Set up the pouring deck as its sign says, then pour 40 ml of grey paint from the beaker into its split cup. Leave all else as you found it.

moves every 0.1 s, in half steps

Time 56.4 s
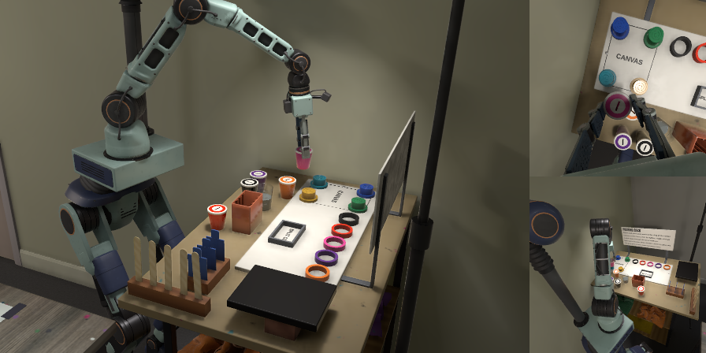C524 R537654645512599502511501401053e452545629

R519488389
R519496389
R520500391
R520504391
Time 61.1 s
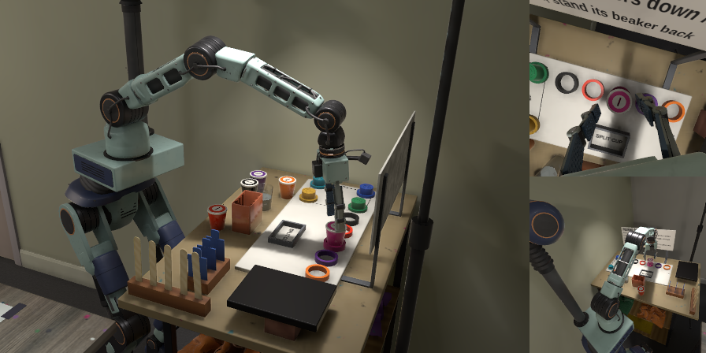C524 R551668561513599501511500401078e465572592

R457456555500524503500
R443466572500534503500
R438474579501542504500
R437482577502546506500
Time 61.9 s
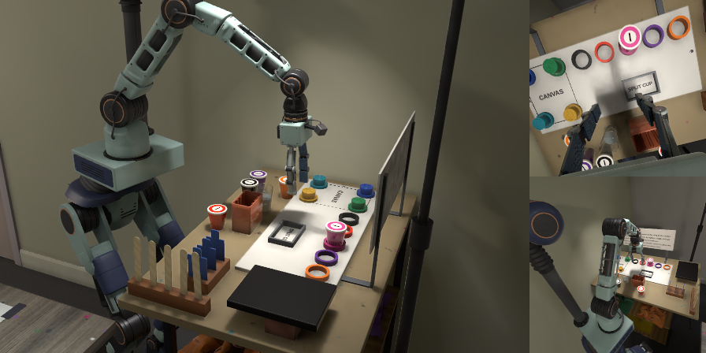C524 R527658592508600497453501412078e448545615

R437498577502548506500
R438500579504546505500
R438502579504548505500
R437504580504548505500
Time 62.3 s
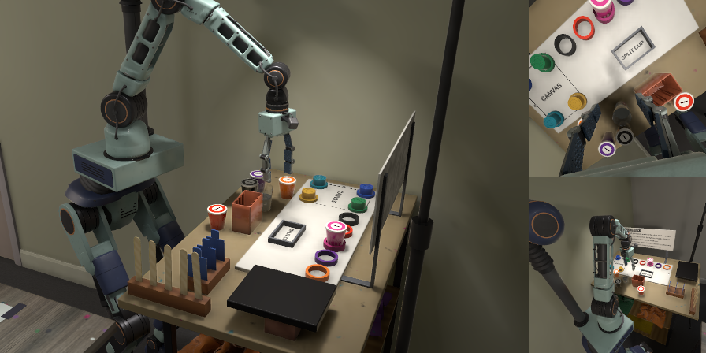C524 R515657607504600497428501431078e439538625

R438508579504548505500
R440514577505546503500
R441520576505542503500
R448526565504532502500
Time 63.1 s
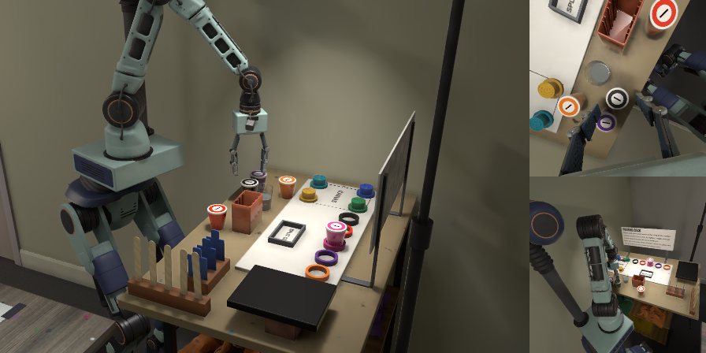C524 R493667633500600500404500472078e432534633

R500508500
hold
hold
hold
hold
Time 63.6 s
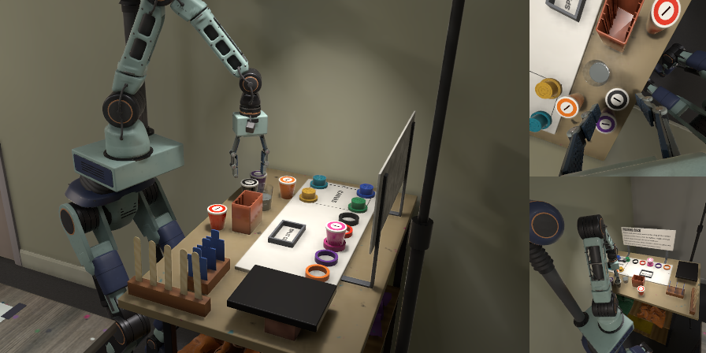C524 R493668633500600500404500472078e433535633

R501512502
R501524502
R501534502
R500540500
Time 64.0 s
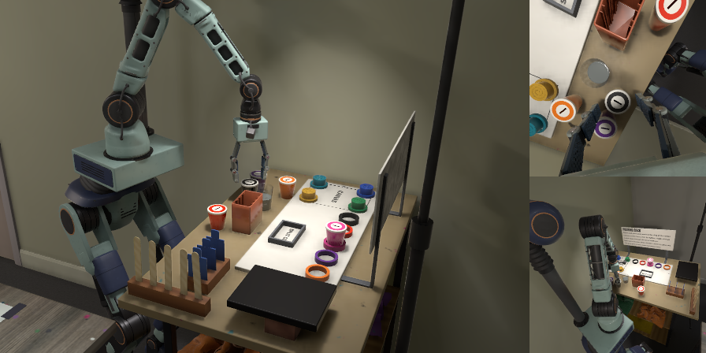C524 R494673633500600500404500472078e436536633

R500532500
R502522499
hold
R500502500
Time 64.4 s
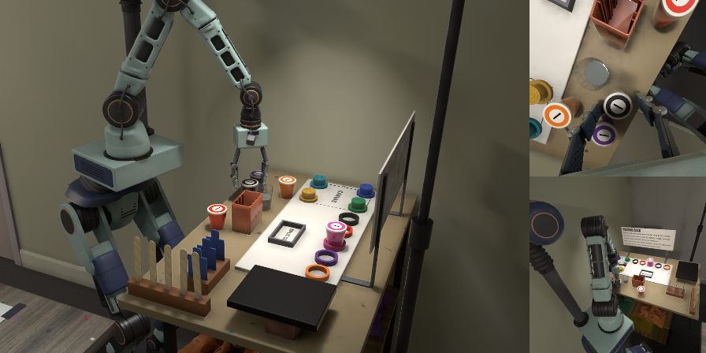C524 R494677633500600500404500472078e440538633

hold
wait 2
R500500500500500500469
hold
hold
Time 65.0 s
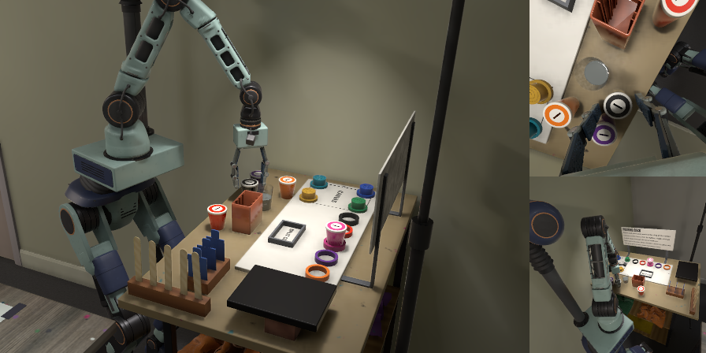C524 R494677633500600500404500472072e440538633

hold
hold
hold
R500494500
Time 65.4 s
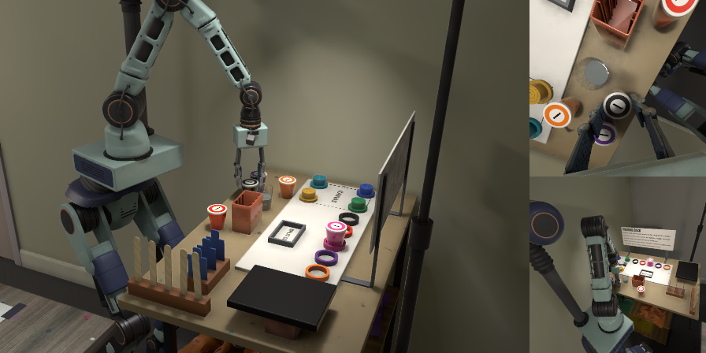C524 R494677633500600500404500472054e440538633

R500480500
R500456500
R500434500
R502414499
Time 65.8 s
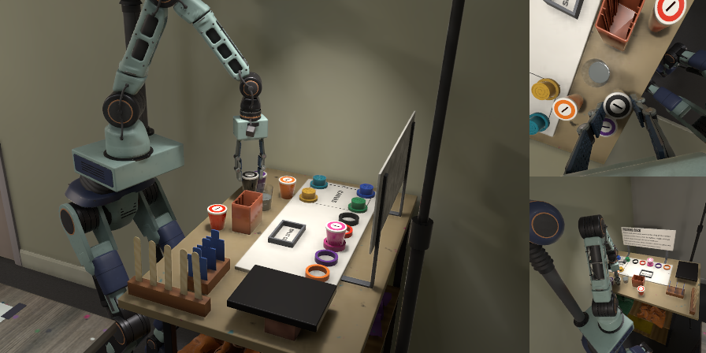C524 R494669633501600500404501472054e433535633

R506402498
R516396491
R527400485
R547420476
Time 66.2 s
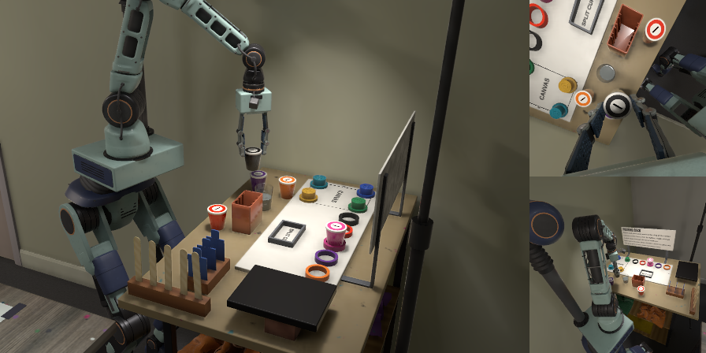C524 R497647632500600500404501472054e422531633

R571444463
R585474454
R592498451
R594512450
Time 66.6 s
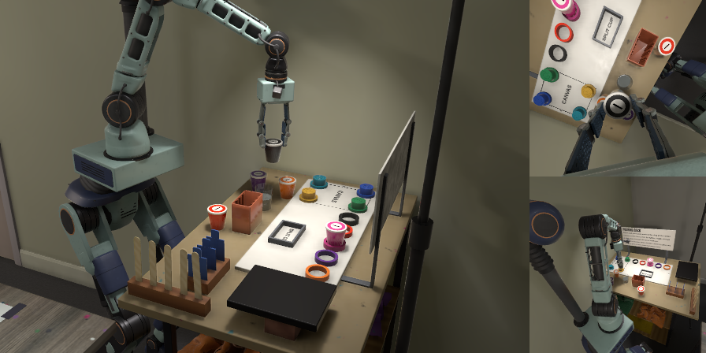C524 R514640623499600501404500472054e434535631

R596522450
R595528451
R593534452
R591536452
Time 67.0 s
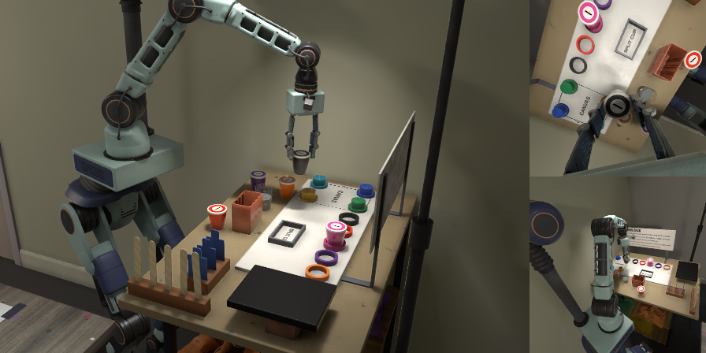C524 R534645612499600501404499472054e453546626

R591538452
R588540452
R586542453
R584544457
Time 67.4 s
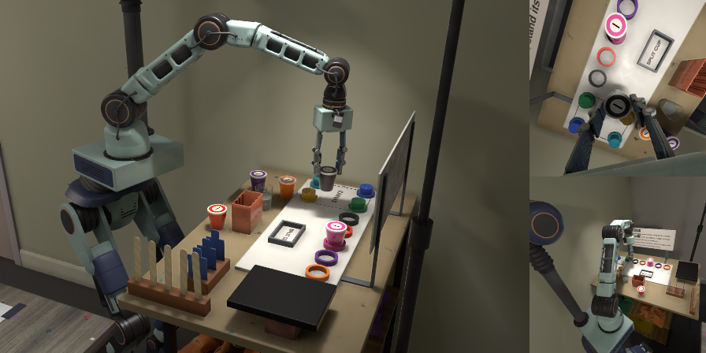C524 R553653602499600501404500471054e470564620

R580548458
R564550467
R542548478
R522540489
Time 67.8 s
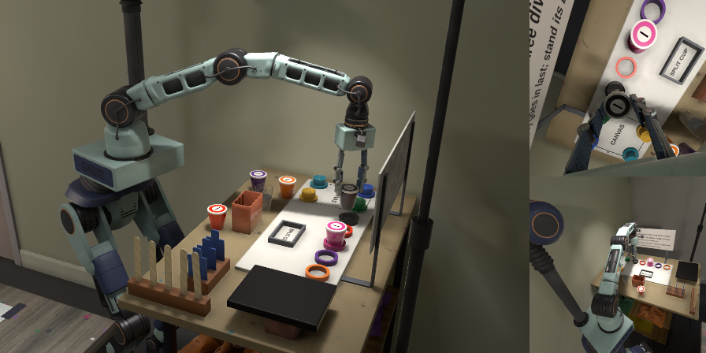C524 R566664595500600501404500471054e482585615

R509530495
R503516500
R500506500
hold
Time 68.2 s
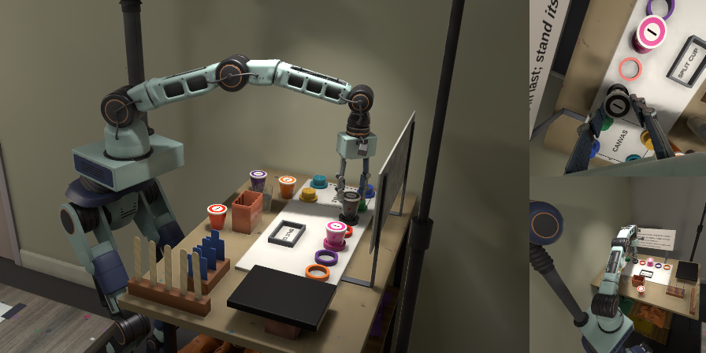C524 R568668595500600500404500471054e483588615

R500498500
hold
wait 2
R500504500
R500508500
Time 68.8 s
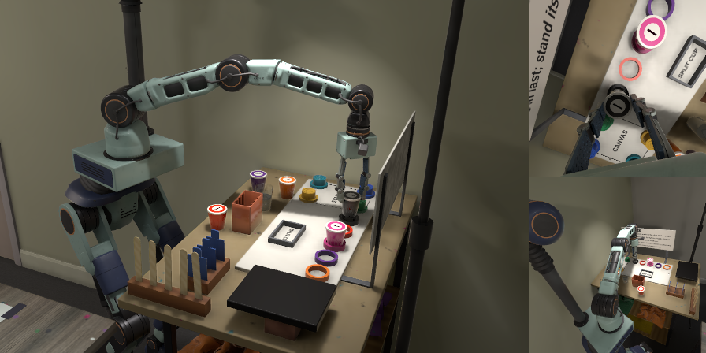C524 R568669595500600500404500471054e483588615

R500512500
R500510500
R500510500
R500510500
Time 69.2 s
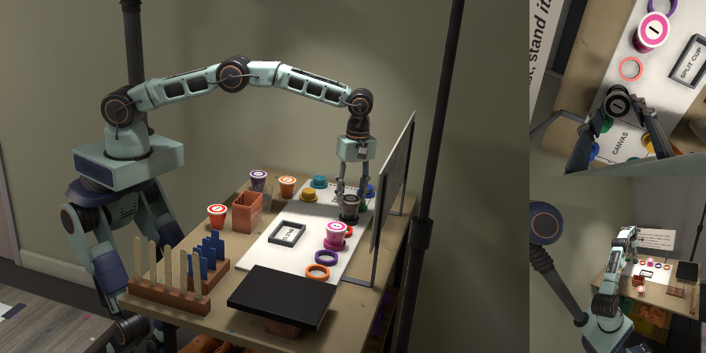C524 R568671595500600500404500471054e483589615

R500510500
R500510500
R500510500
R500510500
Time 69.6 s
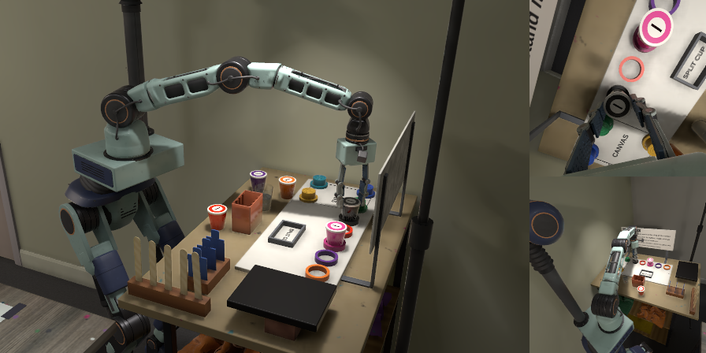C524 R568673595500600500404500472054e483589615

R500506500
hold
hold
R500502500500500500523
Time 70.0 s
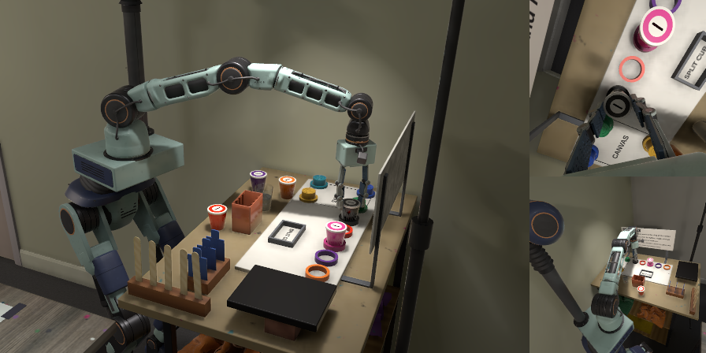C524 R568674595500600500404500472054e483590615

hold
hold
hold
hold
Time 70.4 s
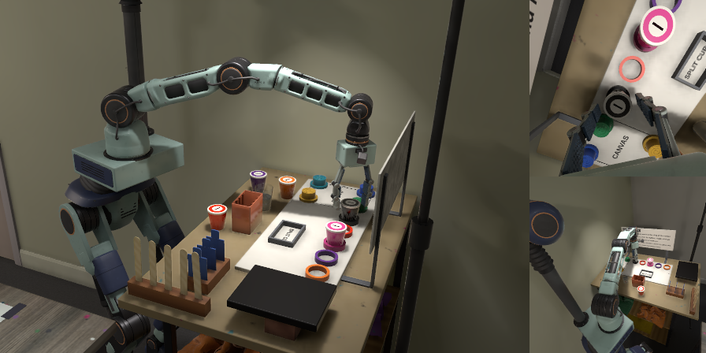C524 R568674595500600500404500472077e483590615

hold
R500492500
R500480500
R495466504
R488454508
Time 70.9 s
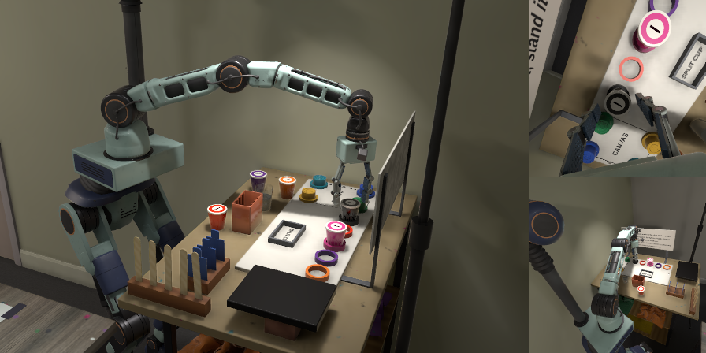C524 R567671595500600500404500472077e483588615

R471452525
R448460544
R428468561
R418476567
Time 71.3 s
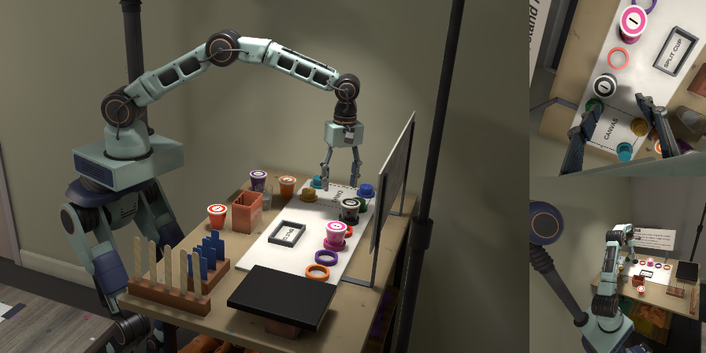C524 R557662604501600500404501472077e474569620

R417486565
R415494570
R415496570
R415498570
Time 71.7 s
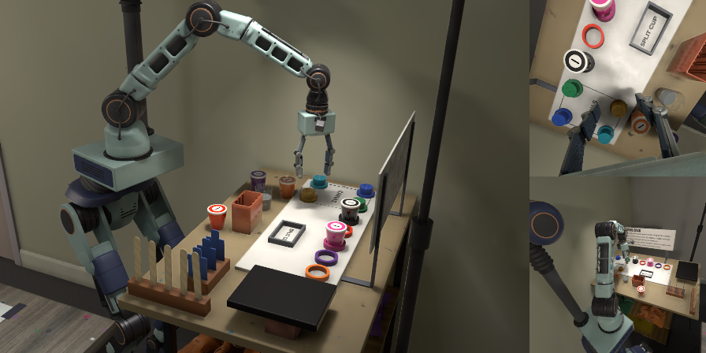C524 R539660618501600500404501472077e460552628

R415502570
R416504568
R418506567
R419508569
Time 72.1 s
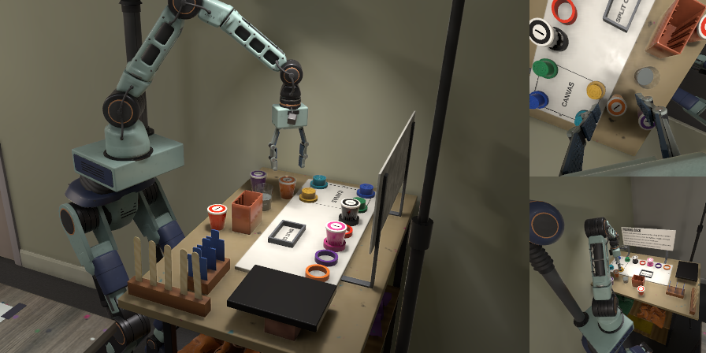C524 R521661633501600500404501472077e447542634

R421510567
R425514563
R436518554
R450522543
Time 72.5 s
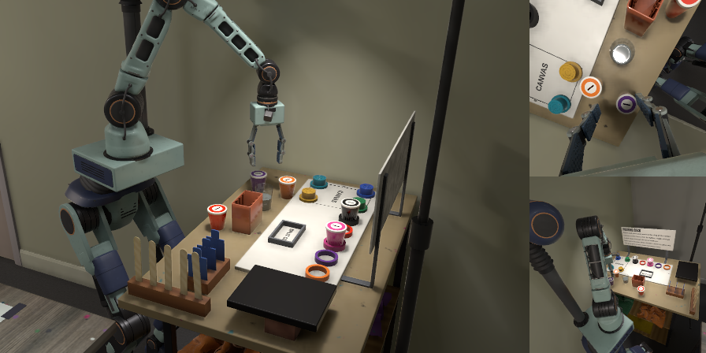C524 R505664646501600500404501472077e438537638

R467522526
R483520511
R495514504
R500508500
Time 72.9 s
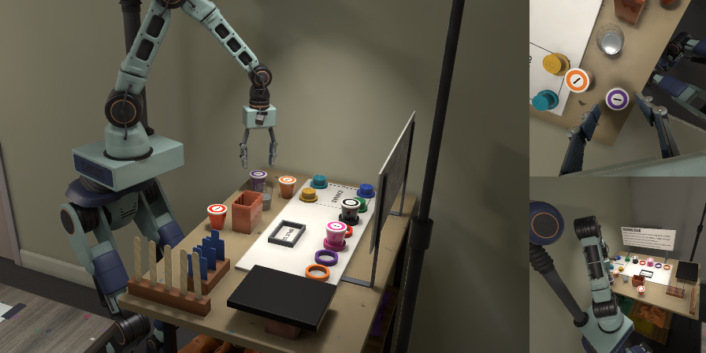C524 R500668650500600500404500472077e438537640

hold
hold
hold
hold
R501510502
